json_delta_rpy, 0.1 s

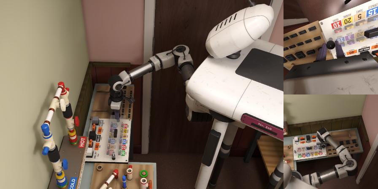R 677 26 59, 0 0 -100, -47 88 0, 27. Base. Camera -33 845 1156, 42 -62 -66, -82 -57 1

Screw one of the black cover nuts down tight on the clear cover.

{"arm": {"rotation": {"roll": 0.0, "pitch": 0.0, "yaw": 0.2}, "grip": 0.00}}
